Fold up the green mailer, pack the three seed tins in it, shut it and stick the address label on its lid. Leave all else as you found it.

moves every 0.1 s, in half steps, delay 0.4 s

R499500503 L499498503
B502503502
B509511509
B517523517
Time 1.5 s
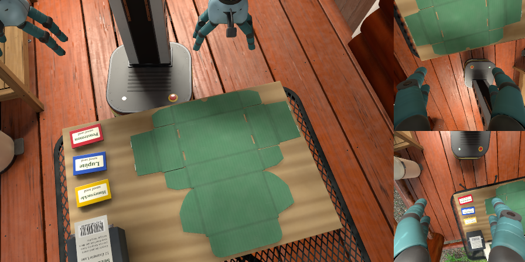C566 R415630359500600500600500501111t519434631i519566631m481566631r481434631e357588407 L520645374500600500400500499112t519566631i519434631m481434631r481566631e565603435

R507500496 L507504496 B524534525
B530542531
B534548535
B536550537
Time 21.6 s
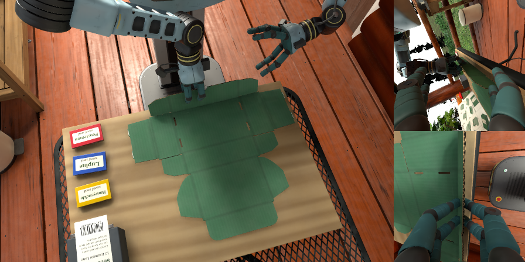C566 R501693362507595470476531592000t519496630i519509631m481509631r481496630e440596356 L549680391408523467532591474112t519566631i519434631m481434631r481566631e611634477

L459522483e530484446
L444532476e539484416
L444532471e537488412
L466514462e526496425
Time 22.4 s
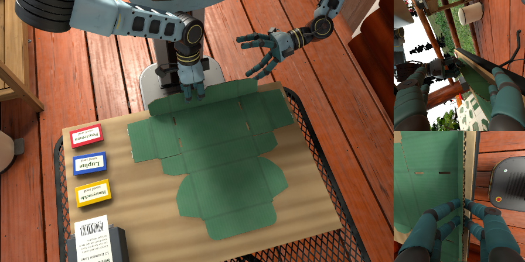C566 R501693362507595470476531592000t519497630i519509631m481509631r481496630e440595356 L541685387408523467532591474112t519566631i519434631m481434631r481566631e617631466

L489482429
L491488428
Rt500524484 L487490430
L474492439r500499500
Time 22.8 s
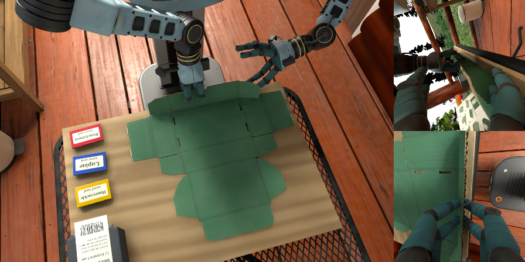C566 R501693362507595470477531592000t519497630i519509631m481508630r481496630e440595356 L540681377408523468532591474112t519566631i519434631m481434631r481567631e619631456

L457494453
L441498475
L434504495
L432512516
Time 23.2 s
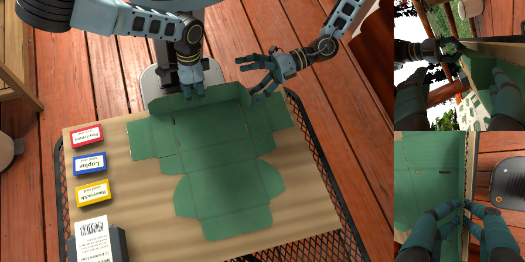C566 R501693362507595470477531592000t519497630i519509631m481508630r481496630e440595356 L539680365408523468532591474112t519566631i519434631m481434631r481567631e620631444

L439518530
L458516527
L482506514t500499500
L512494493
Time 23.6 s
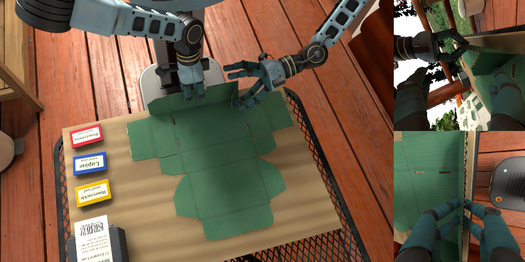C566 R501693362507595470477531592000t519497630i519509631m481508630r481496630e440595356 L529680360408523467532591474112t519567631i519434631m481434631r481565631e620632434

L540484477
L562482476t500499501
L569484486
L552490495
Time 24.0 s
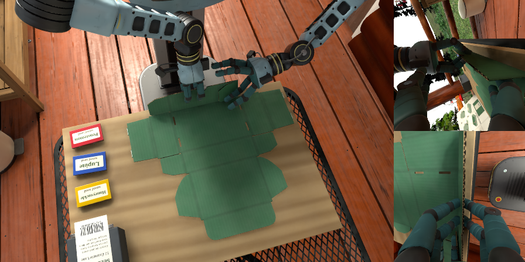C566 R501693362507595470476530592000t519497630i519509630m481508630r481496630e440595356 L523682364409523467533591474112t518567631i519434631m481434631r481565631e619634433

hold
Rt500523485i500462469 Lt500501499
hold
L498498501
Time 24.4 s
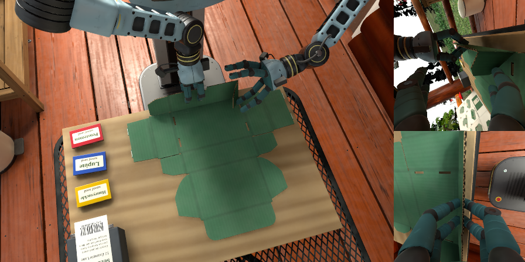C566 R501693362507595470476530592000t519497630i519509630m481508630r481496630e440595356 L533679360409523467533591474112t518565632i519434631m481434631r481565631e620632435

hold
hold
L503496496502502499500t500499500i500501500m500502500r500499500
R496492502500500496500 L530486471508504502500t500487500i500512500m500512500r500488500
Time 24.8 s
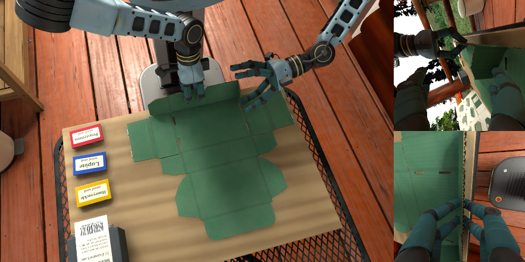C566 R501693362507595470476530592000t519497630i519509630m481508630r481496630e440595356 L535679360408523467532591474112t518566631i519434631m481434631r481565631e620632437

R494486501502500492500 L560474438516504505500m500512500
R494480501503500489500 L581468414523506508500t500488500i500511500m500512500r500489500
R493478499503500489500 L585466400524506507500t500488500i500510500m500511500r500489500
R493478499502500487500 L579478392523506508500t500487500i500511500m500511500r500489500
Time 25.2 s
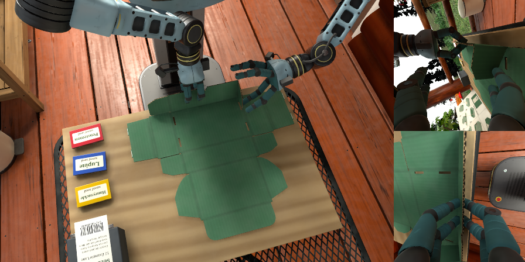C566 R501693362507595470476531592000t519497630i519509630m481508630r481496630e440595356 L536679359408523468532591474112t518565631i519435631m481435631r481565631e620632437

R493478499502500487500 L569490388521506509500t500488500i500511500m500511500r500489500e465500392
R490480498502500487500 L563500385521504509500t500488500i500510500m500511500r500489500e451508379
R490480498503500489500 L560504384520504508500t500488500i500510500m500511500r500489500
R488480499503500489500 L554504389517502507500t500490500i500511500m500511500r500489500
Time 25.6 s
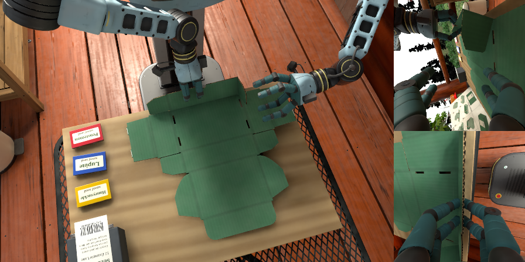C566 R501690362512595472478530593000t519496630i519509630m481508630r481496630e435594356 L549674345406523474528595485082t518548631i519449632m481450631r481550632e619630429

R491478500502500487500 L546508403516502505500t500495500i500511500m500511500r500489500
R491480500502500487500 L529518430512500501500t500497500i500505500m500505500r500495500
R491480500502500487500m500462469r500535472 L512532459509496495500i500506500m500504500r500496500
R491486500 L507550478504488495500t500495499i500506498m500506498r500493498
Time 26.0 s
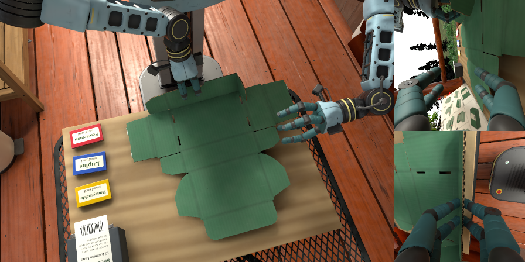C566 R500687362519594473480531593000t519496630i519509630m481508630r481496630e429594357 L561674326404521481523597496055t518532631i519462632m481463631r481537632e612631410

L508562489502482495500t500499500i500502500m500501500r500498500
L508552494t500501500i500501500m500501500
Lr500502500
L500510500501496497500r500501500
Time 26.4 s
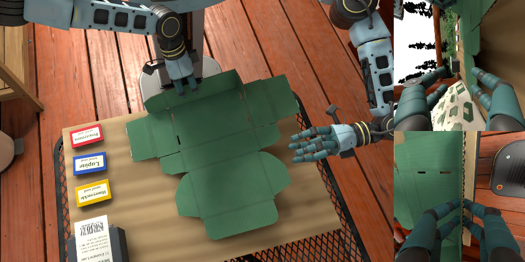C566 R498684361525593474482531594000t519496630i519509630m481508630r481496630e421594358 L566678314404523482522597503042t518528631i519470632m481470631r481530632e598638394

hold
hold
hold
R500498500501500497500
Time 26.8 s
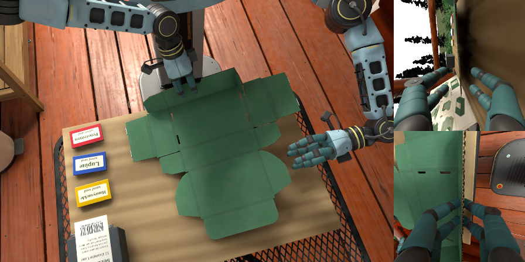C566 R498683361526593475482530594000t519496630i519508630m481508630r481496630e419594359 L567685313406524476524597505040t518528631i519472631m481472631r481528631e597642394

hold
hold
R499500503
hold
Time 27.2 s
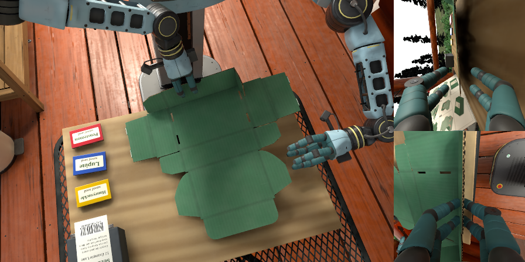C566 R498683361526593474482530594000t519496630i519508630m481508630r481496630e419594359 L567686313406525475524597506040t518528631i519472631m481472631r481528631e597642394

hold
L499496503
hold
Rt500523486i500462468 L497496504
hold
L497498504
hold
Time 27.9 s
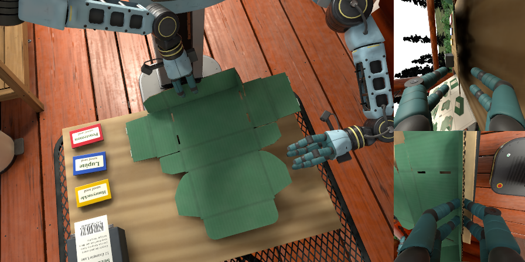C566 R498683361527593475483530594000t519496630i519508630m481508630r481496630e419594359 L567686313406525475524597506040t518528631i519472631m481472631r481528631e597642394

hold
L476506497499502503500
L452512491500504504500
L432516487500506504500
L426516485
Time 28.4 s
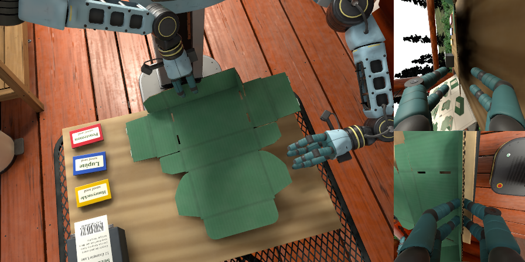C566 R498683361527593475483530594000t519496630i519508630m481508630r481496630e419594359 L567685313406525475524597506040t518528631i519472631m481472631r481528631e598641394

L426516485501504502500
L431512485
L450508491
hold
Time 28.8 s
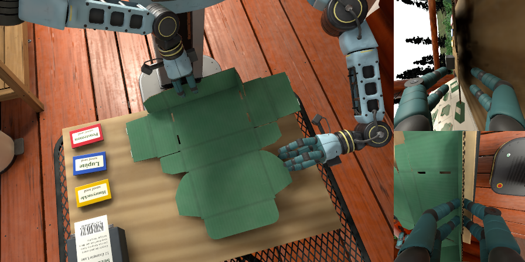C566 R498683361527593475483530594000t519496630i519508630m481508630r481496630e419594359 L560687311405523477522597505040t518528631i519472631m481472631r481528631e595643392

hold
hold
hold
R496500505500500500500 L498498501t500495500i500506500m500505500r500495500
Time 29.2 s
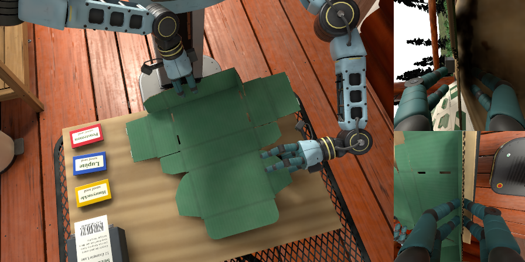C566 R498683361527593475483530594000t519496630i519508630m481508630r481496630e419594359 L549690309405522479522597505040t518528631i519472631m481472631r481528631e590645389

R495502507498502501500 L498500501497502499500
L498500501t500495500i500506500m500505500r500495500
R498502505 Lt500495500i500506500m500505500r500495500
L499496503t500495500i500506500m500505500r500495500
L499496503497500499500t500495500i500506500m500505500r500495500
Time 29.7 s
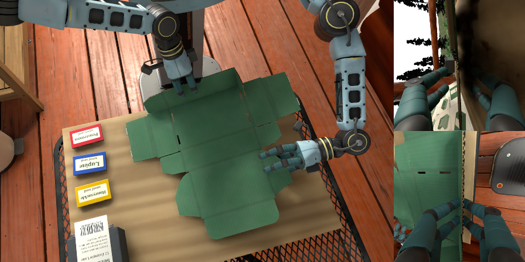C566 R498683361527593475483530594000t519496630i519508630m481508630r481496630e419594359 L549690309405522479522597505038t518527631i519473631m481473631r481527631e590645389

Lt500495500i500506500m500505500r500495500
R499500503 L499496503497500499500t500495500i500506500m500505500r500495500
L497496504497500499500t500495500i500506500m500505500r500495500
L497496504496502500500t500495500i500506500m500505500r500495500
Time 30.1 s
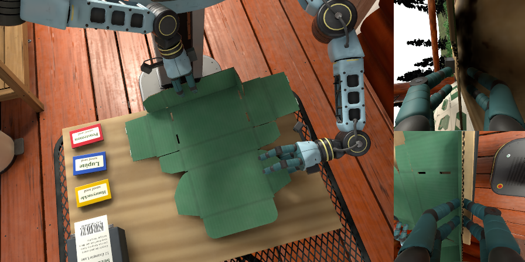C566 R498684362526593474483531594000t519496630i519508630m481508630r481496630e420594359 L549690308405522480522597504023t518520631i519481631m481479631r481521631e589646389

R499502503 L497496504493502499500t500495500i500506500m500505500r500495500
R501504502498502501500 L497494504488504499500t500495500i500506500m500505500r500495500
R501506502497502504500 L496486505477506499500t500495500i500505500m500505500r500497500
R505510502498500505500 L494480506462512497500t500495500i500501499m500505500r500500499
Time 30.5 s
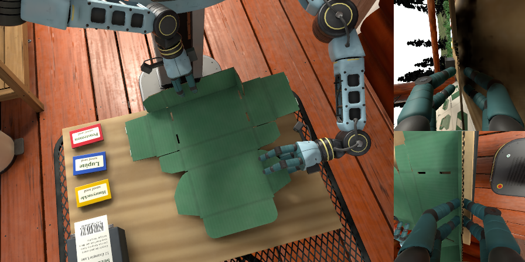C566 R498684362526593474483531594000t519496630i519508630m481508630r481496630e420594359 L549690308405523479522597503010t518514631i519487631m481485631r481515631e589645389

R506514499500500509500 L493474513444516498500t500501500m500505500r500500499
R508516498504498512500 L492470518433518497500t500495497i500513494m500508496r500488495
R510518497506500515500 L492468527423516496500t500485491i500529483m500522486r500472485e532488522
R512520496507500517500 L492468536420514495500t500475484i500540471m500532474r500461473e545484533
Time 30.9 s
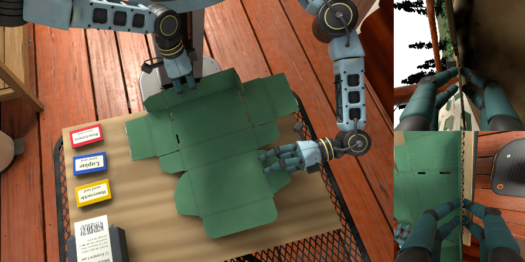C566 R498684362525593473483531594000t519496630i519508630m481508630r481496630e421594358 L549689308404521480523597496001t518508631i519492632m481491631r481512632e589646389

R511522494505500518500 L492474545418510494500t500474483i500541468m500532474r500460471e554486546
R511522494504500516500 L492480552415508493500
R510520493506500515500i500463470m500462468r500534472e542508494 L491486559415506493500
R510518493508500514500 L490490566415504493500
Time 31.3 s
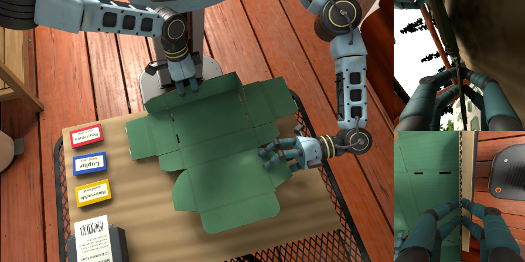C566 R499687362519595475481529594000t519496630i519508630m481508630r481496630e426595357 L548684311403516482522589460000t518506630i519493631m481497629r481511631e592645391

R508512489511500512500 L488488570419504489500t500475484i500539468m500531475
R507506487513500507500 L484486572422502485500
R504500486514500504500 L480484572424502481500
R504500486514502501500 L480490572426502481500
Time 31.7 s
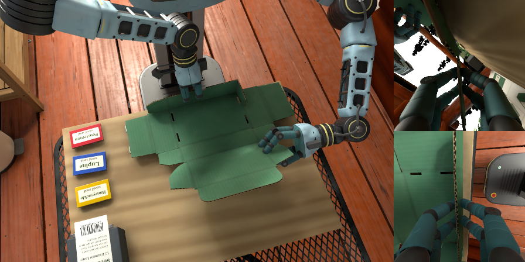C566 R500691361509597479478523595000t519495631i519507629m481508630r481496631e434596355 L547680318403510480522559423000t519506630i519494631m481498628r481510630e602643399

R504500486513502502500 L479502568432502482500
R504500486 L481510562442502485500
R505500488505502502500 L484518554455502488500t500475483m500532473r500461471
R505500488i500464471 L487522548466502491500
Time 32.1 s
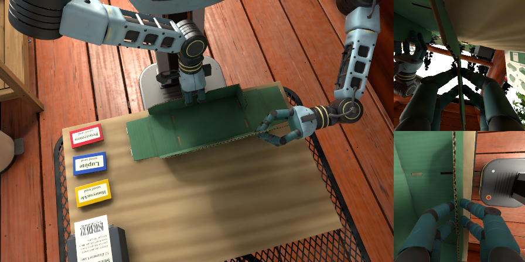C566 R501693360503599486476514596000t519495631i519507629m481508630r481496630e436598354 L545677329403507477524516404000t519506630i519494631m481498629r481510630e610643411

R506500490 L489526540478502493500
R505500493502502499500 L491530534487502498500
L494532528
L495532521
